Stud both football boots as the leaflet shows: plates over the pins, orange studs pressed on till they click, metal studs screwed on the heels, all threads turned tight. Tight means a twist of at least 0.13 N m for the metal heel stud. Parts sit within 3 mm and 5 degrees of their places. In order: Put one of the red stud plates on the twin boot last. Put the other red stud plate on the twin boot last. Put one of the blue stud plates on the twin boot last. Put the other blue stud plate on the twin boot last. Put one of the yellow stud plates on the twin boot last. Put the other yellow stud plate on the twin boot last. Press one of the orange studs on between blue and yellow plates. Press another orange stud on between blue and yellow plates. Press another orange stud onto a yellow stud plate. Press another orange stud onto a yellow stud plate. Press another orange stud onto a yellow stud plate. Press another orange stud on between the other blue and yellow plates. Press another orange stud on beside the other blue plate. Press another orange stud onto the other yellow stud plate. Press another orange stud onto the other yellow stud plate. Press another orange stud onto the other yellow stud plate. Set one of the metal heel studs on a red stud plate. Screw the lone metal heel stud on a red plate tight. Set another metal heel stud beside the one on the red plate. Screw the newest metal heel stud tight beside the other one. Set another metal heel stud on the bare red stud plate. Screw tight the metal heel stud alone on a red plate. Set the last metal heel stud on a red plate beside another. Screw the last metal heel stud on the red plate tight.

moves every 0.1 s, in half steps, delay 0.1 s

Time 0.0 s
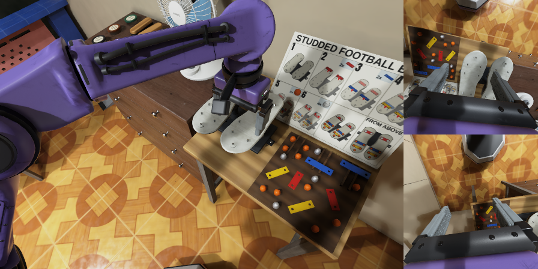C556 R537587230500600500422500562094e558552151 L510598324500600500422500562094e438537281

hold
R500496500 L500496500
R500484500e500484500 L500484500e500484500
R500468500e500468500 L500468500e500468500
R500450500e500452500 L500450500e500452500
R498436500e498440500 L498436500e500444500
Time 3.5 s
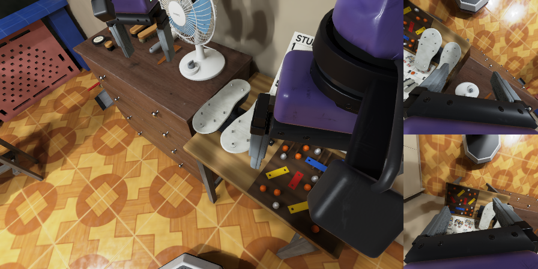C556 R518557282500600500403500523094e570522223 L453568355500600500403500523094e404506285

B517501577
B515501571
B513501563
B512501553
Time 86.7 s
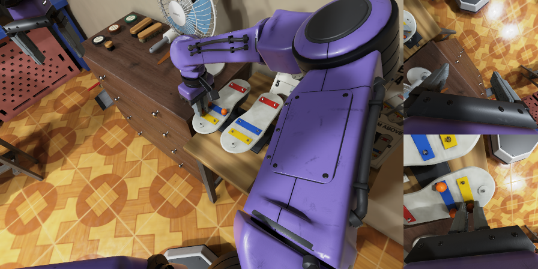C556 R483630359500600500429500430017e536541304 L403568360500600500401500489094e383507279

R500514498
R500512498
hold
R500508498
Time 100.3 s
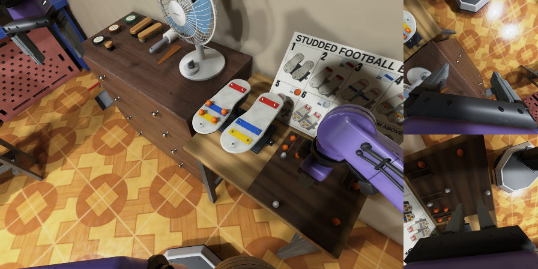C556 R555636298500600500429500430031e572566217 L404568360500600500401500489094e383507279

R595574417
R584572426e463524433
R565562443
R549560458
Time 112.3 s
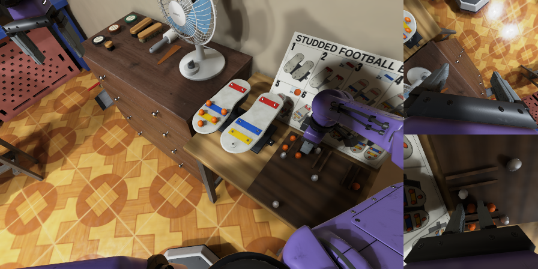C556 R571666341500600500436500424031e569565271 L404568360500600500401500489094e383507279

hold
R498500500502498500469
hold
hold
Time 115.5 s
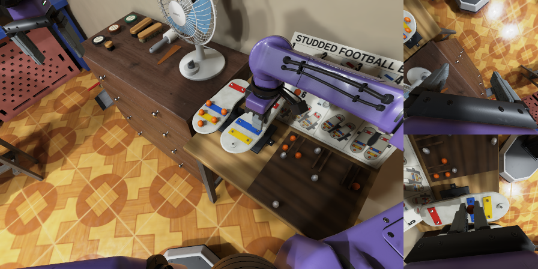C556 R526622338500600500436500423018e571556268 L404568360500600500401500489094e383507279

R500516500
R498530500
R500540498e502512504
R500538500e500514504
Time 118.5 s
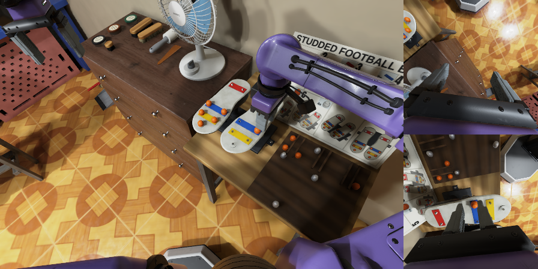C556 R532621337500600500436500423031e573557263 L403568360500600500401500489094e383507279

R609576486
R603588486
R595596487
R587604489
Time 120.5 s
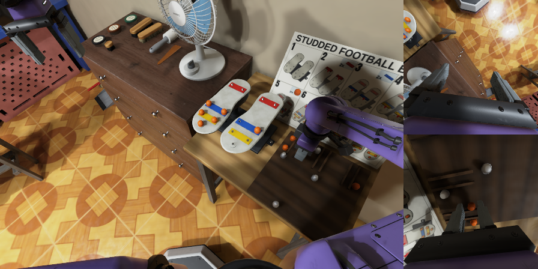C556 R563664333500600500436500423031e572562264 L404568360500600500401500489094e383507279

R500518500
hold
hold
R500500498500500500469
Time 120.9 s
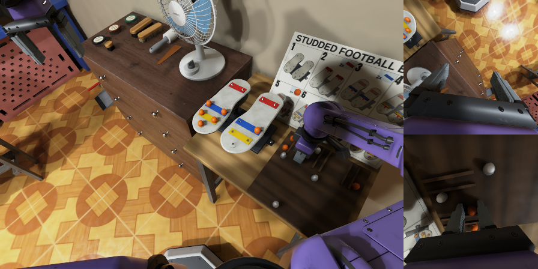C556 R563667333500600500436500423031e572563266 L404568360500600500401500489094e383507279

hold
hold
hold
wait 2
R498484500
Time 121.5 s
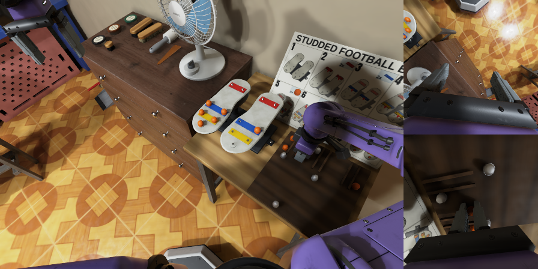C556 R563667333500600500436500423017e572563265 L404568360500600500401500489094e383507279

R498464500
R494438502
R492416503
R480396504
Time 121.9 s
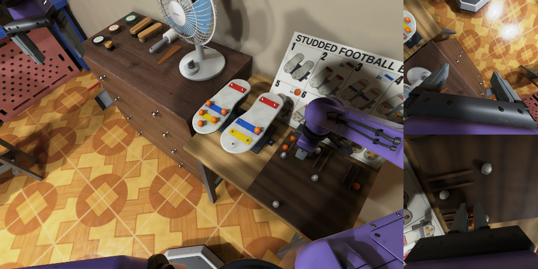C556 R563659333500600500436500423017e573562261 L404568360500600500401500489094e383507279

R469384508
R455380513
R442382518
R426390522
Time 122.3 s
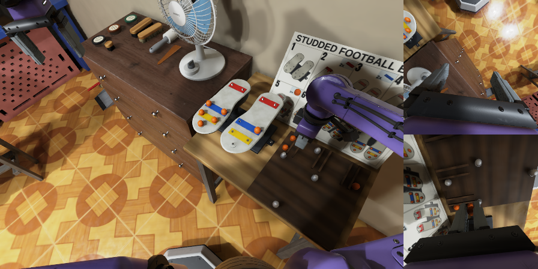C556 R558643335500600501436500423017e575560257 L404568360500600500401500489094e383507279

R412402525
R398416528
R387432531e483484561
R379448533e477484570
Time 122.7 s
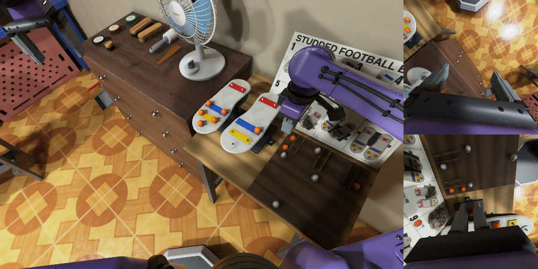C556 R544628339500600500436500423017e574558260 L404568360500600500401500489094e383507279

R377462535e470486576
R393476530
R414488523
R420496522
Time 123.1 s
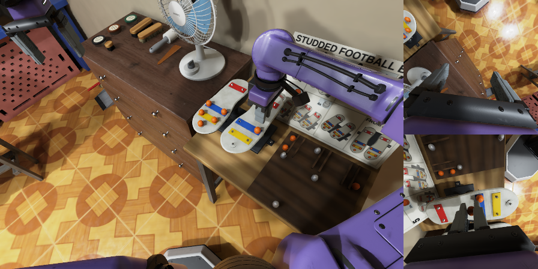C556 R526622344501600500436500423017e570556272 L403568360500600500401500489094e383507279

R422498522
R438500517
hold
hold
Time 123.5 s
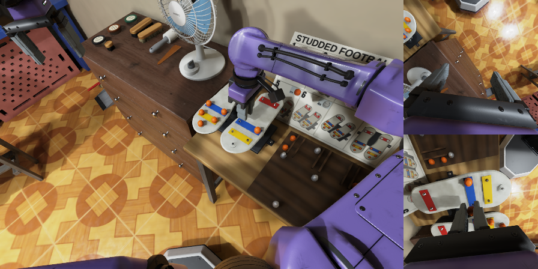C556 R515622347500600500436500423017e565554280 L404568360500600500401500489094e383507279

R496500500
hold
hold
R498516500
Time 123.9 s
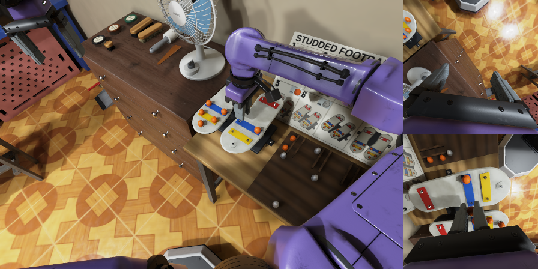C556 R514622347500600500436500423017e564554281 L404568360500600500401500489094e383507279

R498530500
R500540500
R500538500
R502532500
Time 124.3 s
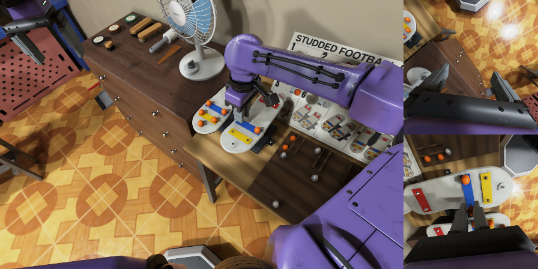C556 R514627347500600500436500423017e564555282 L403568360500600500401500489094e383507279

R500524500
R500518500
R498516500
R498516500
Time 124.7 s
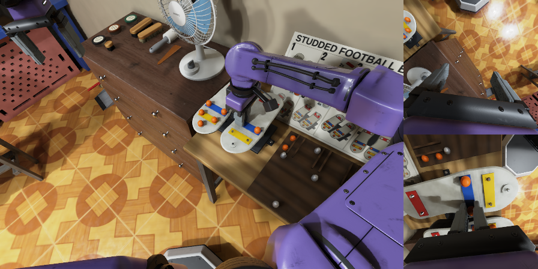C556 R514630347500600500436500423017e563556282 L403568360500600500401500489094e383507279

R500514500
R500514498
R500512498
R500504500
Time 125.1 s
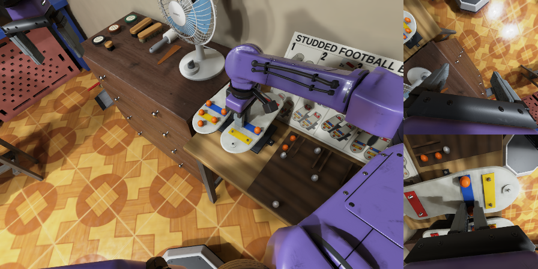C556 R514631347500600501436500423017e563556282 L403568359500600500401500489094e383506279

R500498500
R500496500
hold
hold
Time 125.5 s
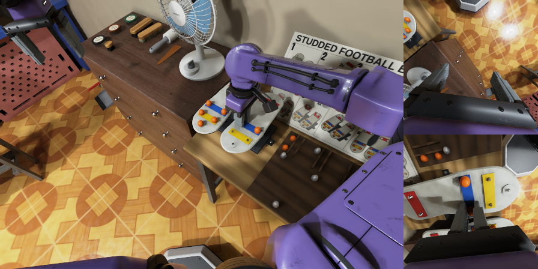C556 R514631347500600500436500423017e563556282 L404568360500600500401500489094e383507279

hold
R500496500500500500511
hold
hold
hold
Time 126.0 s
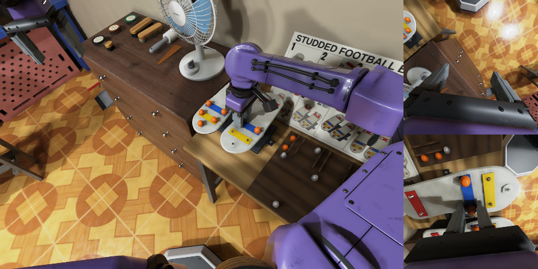C556 R514630348500600500436500423028e563556282 L404568360500600500401500489094e383507279

R500490500
R500474500
R506454496
R517436489
R544440475500500500503e527498456
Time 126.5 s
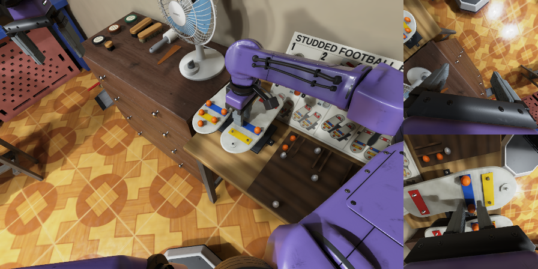C556 R514627347500600500436500423028e564555282 L404568360500600500401500489094e383507279

R577460460
R604486448
R621506441
R625520437
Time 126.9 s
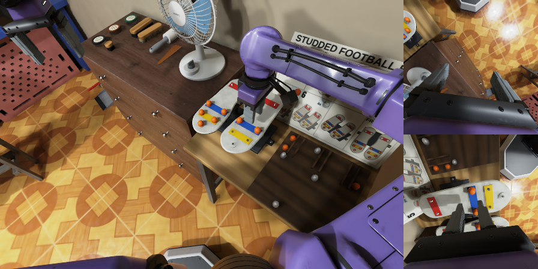C556 R526620341500600500436500423031e571556268 L403568360500600500401500489094e383507279

R625528435
R623532437
R621538437
R621542437
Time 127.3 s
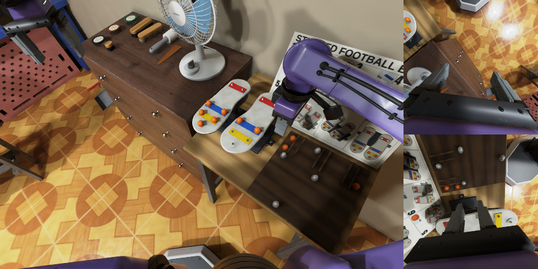C556 R546624332500600500436500423031e576560251 L404568360500600500401500489094e383507279

R621546437e507514414
R621548439
R619550439
R617554441
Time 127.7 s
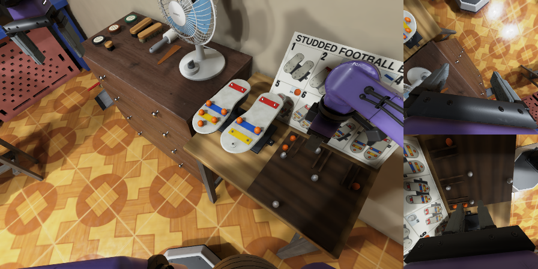C556 R563630323500600500436500423031e576562241 L404568360500600500401500489094e383507279

R615560441
R613566442
R611572444
R596568451
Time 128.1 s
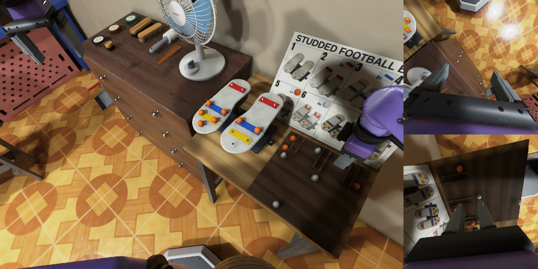C556 R581639314499600500436500423031e576564233 L404568360500600500401500489094e383507279

R575560462
R554558472
R544568479
R533564485
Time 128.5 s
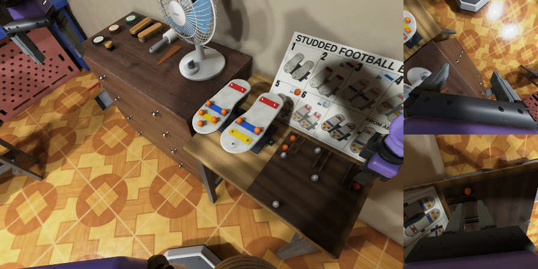C556 R595651307499600500436499423031e576565231 L404568360500600500401500489094e383507279

R521544490
hold
hold
R500500498
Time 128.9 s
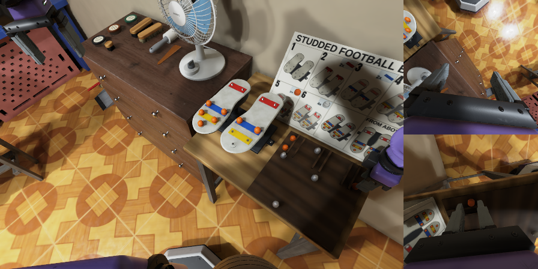C556 R598658305500600500436500423031e576565233 L404568360500600500401500489094e383507279

hold
R500502500
R500514500
R502528500
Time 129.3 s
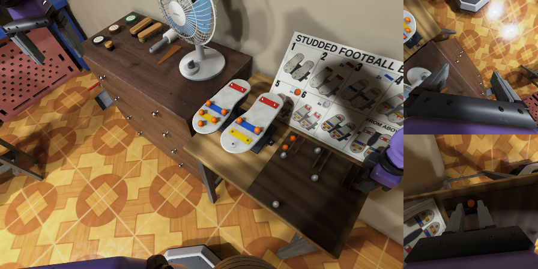C556 R598658305500600500436500423031e576565233 L404568360500600500401500489094e383507279

R500536500
R500540498
R500536500
R502530500
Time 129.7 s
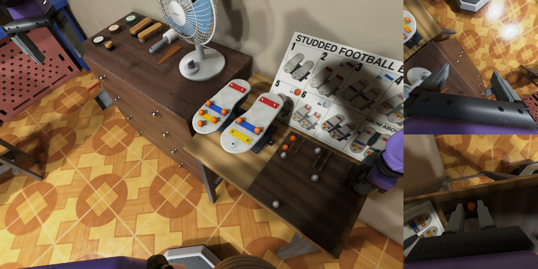C556 R599664305500600500436500423031e576565237 L404568360500600500401500489094e383507279

R500518500
hold
hold
R498500500500500500469
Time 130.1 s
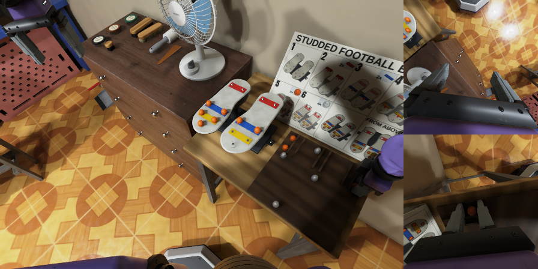C556 R599667305500600500436500423031e576565239 L404568360500600500401500489094e383507279

R500500500
hold
hold
hold
hold
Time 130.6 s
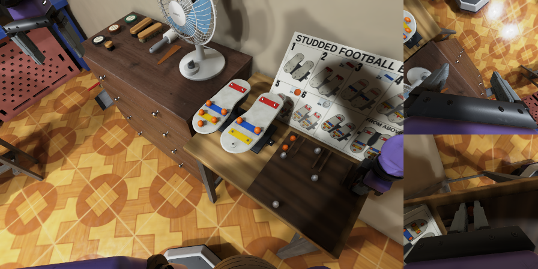C556 R599667305500600500436500423018e576565239 L404568360500600500401500489094e383507279

R498482500
R496460500
R486434503
R469414508
R440404517
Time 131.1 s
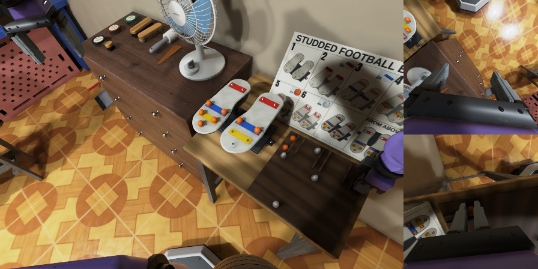C556 R598662305500600500436500423018e576565235 L404568360500600500401500489094e383507279

R414402525
R391410534
R379418537
R369428538
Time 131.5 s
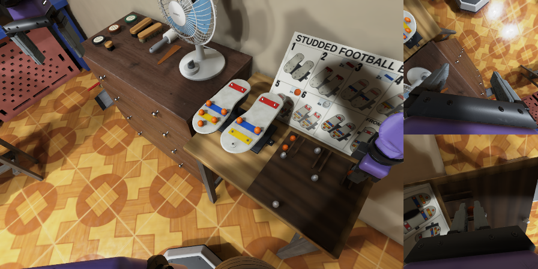C556 R585646309500600500436500423018e576564230 L404568360500600500401500489094e383507279

R365434540
R360442541
R358446543
R356450543
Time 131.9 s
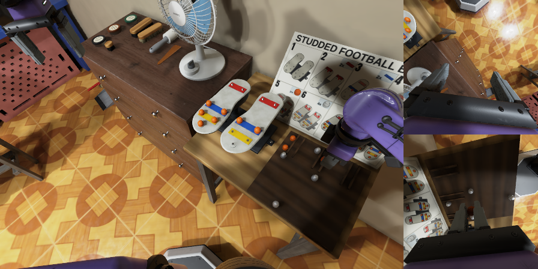C556 R564635316501600500436500423018e576562236 L404568360500600500401500489094e383507279

R356452543
R356456541
R360458541
R381466533
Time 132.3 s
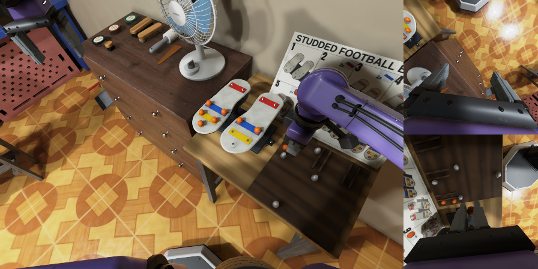C556 R544629322501600500436500423018e576561245 L404568360500600500401500489094e383507279

R406474527
R414478525
R414478525
R432482519
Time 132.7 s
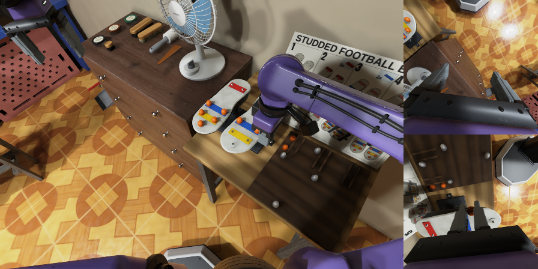C556 R527624327500600500436500423018e574558258 L403568360500600500401500489094e383507279

R459490511
R484496505
hold
hold
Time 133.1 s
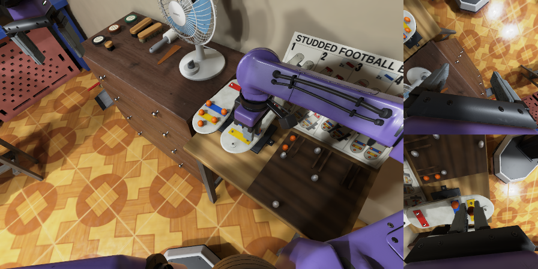C556 R518622329500600500436500423018e572557266 L403568360500600500401500489094e383507279

hold
R500516500
R500530500
R500540500
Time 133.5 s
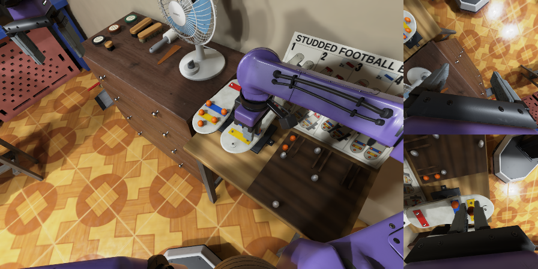C556 R518622329500600500436500423018e572557266 L404568360500600500401500489094e383507279

R500538500
R500532500
R500524500
R500520500
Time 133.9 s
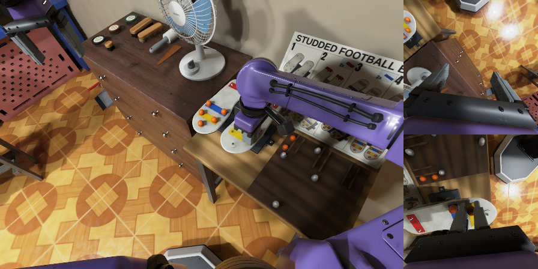C556 R518629329500600500436500423018e572558267 L404568360500600500401500489094e383507279

R500516500
R500514500
R500514500
hold
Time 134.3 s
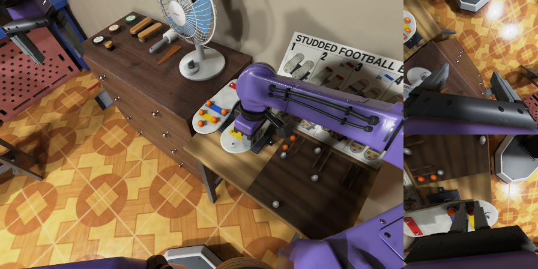C556 R518630330500600500436500423018e572558267 L403568360500600500401500489094e383507279

hold
R500506500
R500498500
hold
R500496500
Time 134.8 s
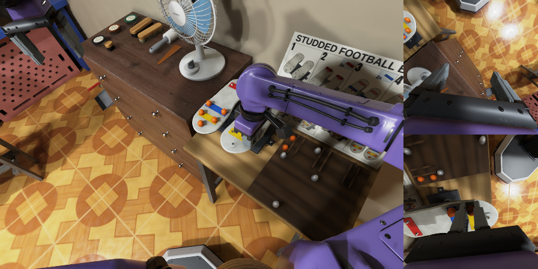C556 R518631329500600500436500423018e572558267 L403568359500600500401500489094e383507279

hold
hold
hold
R500496500500500500510
hold
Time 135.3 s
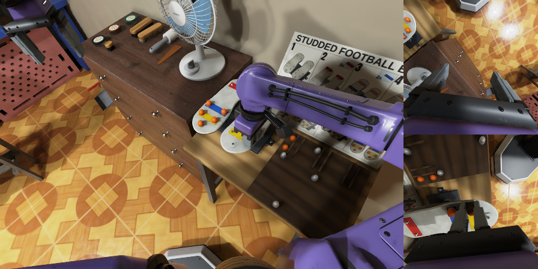C556 R518631329500600500436500423020e572558267 L404568360500600500401500489094e383507279

hold
hold
R500492500
R500476500
R504454502
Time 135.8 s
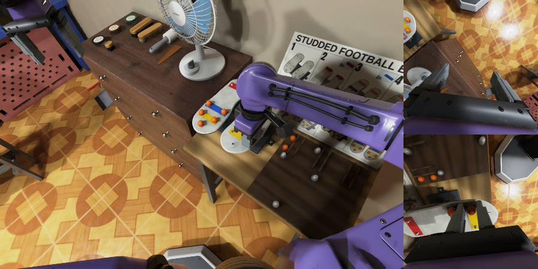C556 R518630329500600500436500423028e572558267 L404568360500600500401500489094e383507279

R515436507
R537436521500500500503
R567454539
R592486553
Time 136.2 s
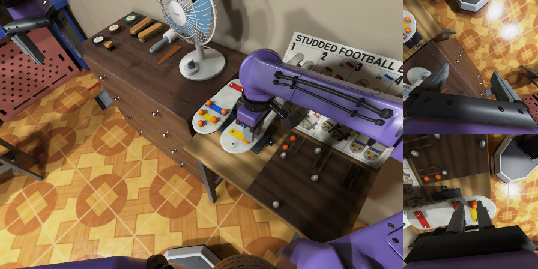C556 R520622331500600500436500423031e572557265 L403568360500600500401500489094e383507279

R606518560
R606544560
R602562558
R596574554
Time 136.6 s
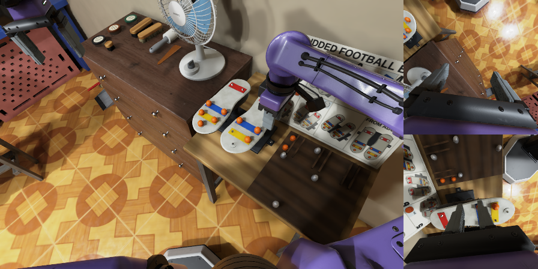C556 R537623340499600499436499423031e572557266 L404568360500600500401500489094e383507279

R591586549502500498500
R583596546e485520533 Le500502500
R575606542
R562600535
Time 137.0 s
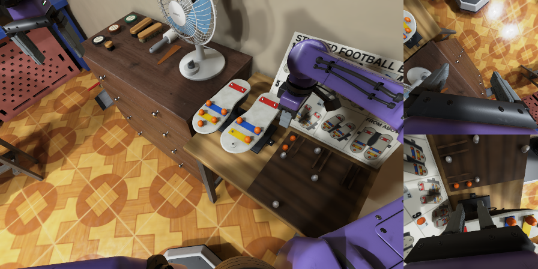C556 R550634347499600499436499423031e571558269 L403568360500600500401500489094e383507279

R544584525
R527576516
R517580509
R512574505
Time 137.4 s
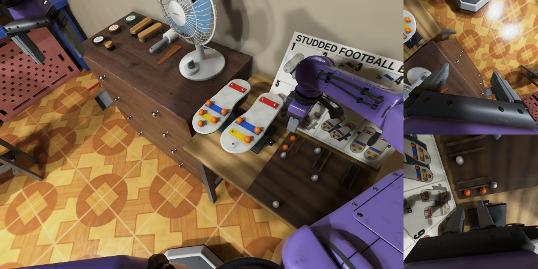C556 R558648352500600499436499423031e568561275 L404568360500600500401500489094e383507279

hold
R504526502
hold
hold
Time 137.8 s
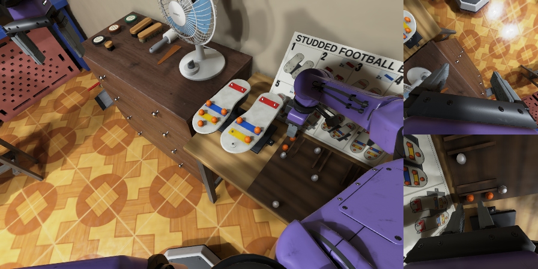C556 R560658353500600500436500423031e565564279 L404568360500600500401500489094e383507279

hold
R498514500
R498526500
R500538500
